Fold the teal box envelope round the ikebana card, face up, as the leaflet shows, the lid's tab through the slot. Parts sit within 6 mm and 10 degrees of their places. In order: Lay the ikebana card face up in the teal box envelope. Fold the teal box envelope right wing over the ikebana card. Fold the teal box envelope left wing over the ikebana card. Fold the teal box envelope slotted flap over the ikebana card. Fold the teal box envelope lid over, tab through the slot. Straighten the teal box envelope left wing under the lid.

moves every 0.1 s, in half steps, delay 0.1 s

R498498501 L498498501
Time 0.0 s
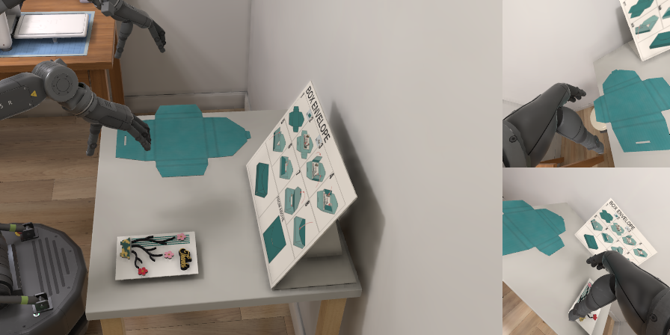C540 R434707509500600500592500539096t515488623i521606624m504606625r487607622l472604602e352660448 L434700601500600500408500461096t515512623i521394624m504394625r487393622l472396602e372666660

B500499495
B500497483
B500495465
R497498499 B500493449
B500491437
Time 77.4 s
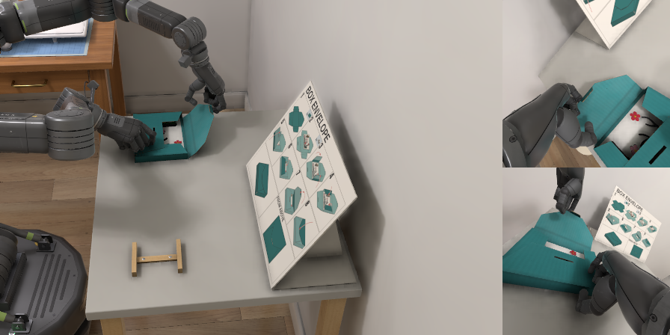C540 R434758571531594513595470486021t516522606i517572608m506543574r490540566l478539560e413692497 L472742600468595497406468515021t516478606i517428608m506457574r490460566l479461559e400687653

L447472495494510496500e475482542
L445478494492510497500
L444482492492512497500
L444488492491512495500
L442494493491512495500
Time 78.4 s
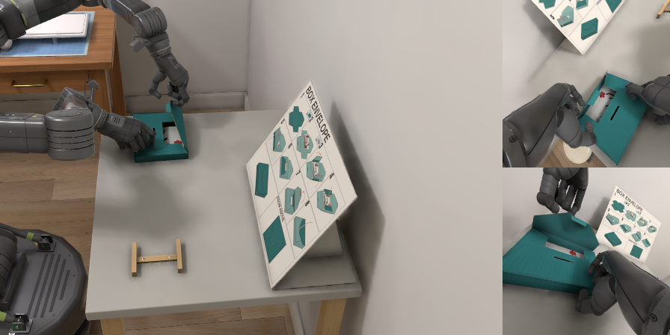C540 R434758571531594513594470486021t516522606i517572608m506543574r490540566l478539560e413692497 L447739597475596491409480536021t516478606i517427608m506457574r490460566l479461559e387688672

L460526494494510496500
L467526495
L474524496
L485516496
hold
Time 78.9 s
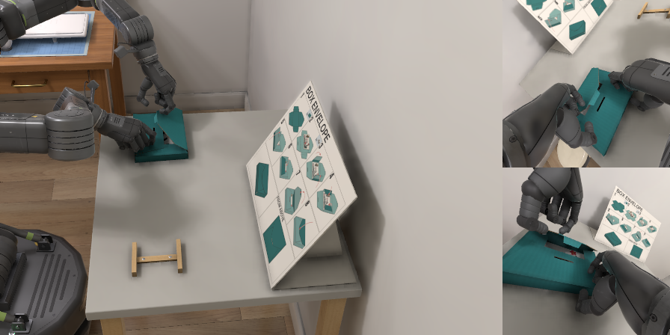C540 R434758571531594513594470486021t516522606i517572608m506543574r490540566l478539560e413692497 L440745596476596489411483542021t516478606i517428608m506457574r490460566l479461559e383690676

Ri499501500 Li500501500
hold
hold
L497498499
R497502499500500500500 L497500499
R495500498501500497500 L493504499
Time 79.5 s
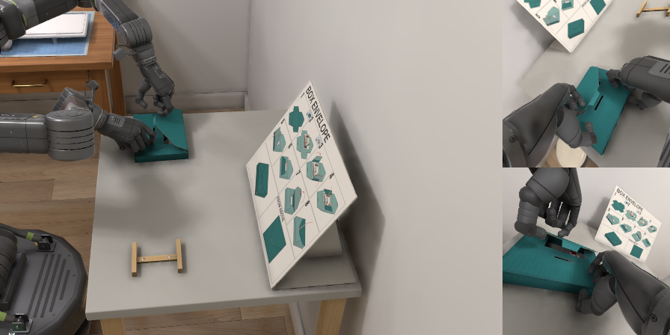C540 R434758571531594513594470486021t516522606i517573607m506543574r490540566l478539560e413692497 L439746596476596489411483542021t516478606i517428607m506457574r490460566l479461559e383691676

R493498499499502487500i499500501 L492510497
R492496497496502476500i500499501 L490512498
R493494499494500466500 L492508497
R491492500493500459500
R492494501496500467500 L497500499
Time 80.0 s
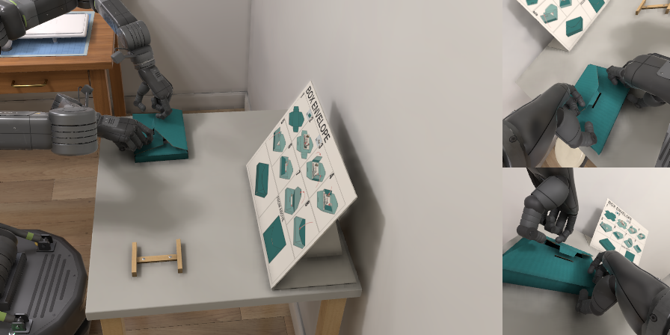C540 R434757571550586509587452487021t516522606i517572608m506543574r490540566l478539560e413693504 L438748596476596489411483542021t516478606i517429607m506457574r490460566l479461559e383691677

R494496501498500481500 Li500499500
hold
R499498498499500498500
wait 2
L497502497
Ri500500499 L494506496
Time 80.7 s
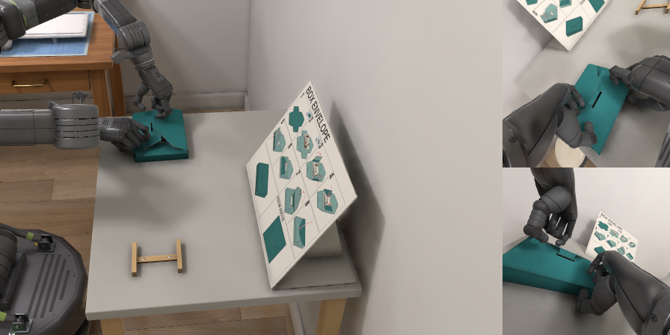C540 R434756571557582509582444487021t516522606i517572608m506543574r490540566l478539560e413694507 L438748596476596489411483542021t516478606i517428607m506457574r490460566l479461559e383692677

L494510496
L494510496i499499501
L495510498
L495508498
Rt501500500 L495506498
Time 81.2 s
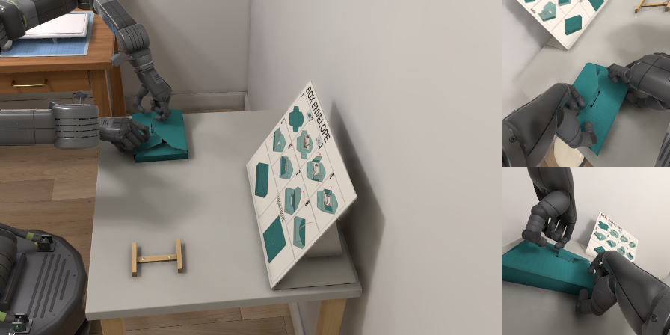C540 R434756571557582509582444487021t516521606i517572607m506543574r490540566l478539560e413694507 L437750596476596489411483542021t516478606i517428607m506457574r490460566l479461559e383693677

hold
Rt501501500
hold
hold
L497500499i500500501
L497504499
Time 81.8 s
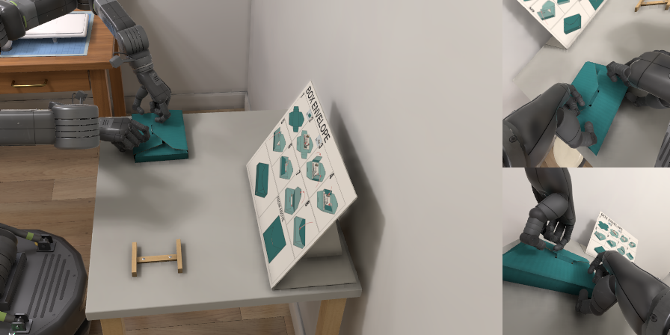C540 R434756571557582509582444487021t517522606i517572607m506543574r490540566l478539560e413694507 L437751596476596489411483542021t516478606i517427608m506457574r490460566l479461559e383693677

L497506497
L497508497
L497506497i500501500
L497506497
L497504497
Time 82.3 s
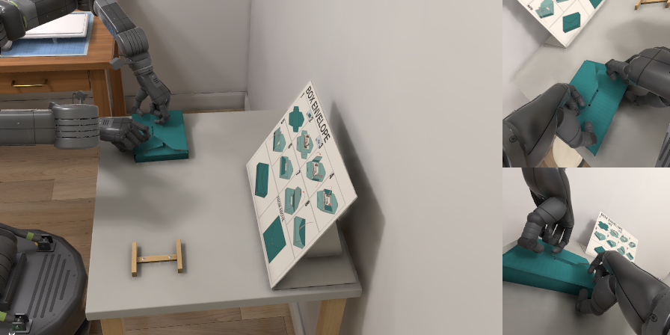C540 R434756571557582509582444487021t517522606i517572607m506543574r490540566l478539560e413694507 L437753596476596489411483542021t516478606i517428608m506457574r490460566l479461559e383694677

L497506499
L497506499
L497506499
hold
L497504499
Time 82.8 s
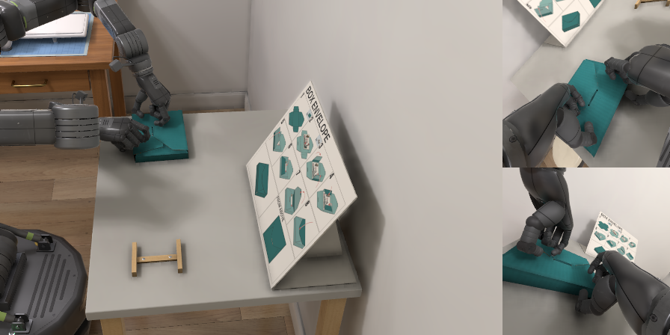C540 R434756571557582509582444487021t517522606i517572607m506543574r490540566l478539560e413694507 L437754595476596488411483542021t516478606i517429607m506457574r490460566l479461559e383694677

L496506500
hold
L496506500i499499501
hold
Li499499501
hold
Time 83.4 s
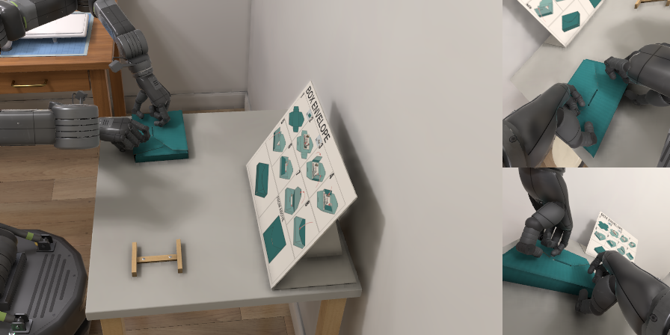C540 R434756571557582509582444487021t517522606i517572607m506543574r490540566l478539560e413694507 L437754595477597488411483542021t516478606i517429607m506457574r490460566l479461559e383695677

Li499498501
R498496496501498502500
R500484489499494512500
R501474482497488523500
R508474474496484530500 Li499498502
R518484470497480532500
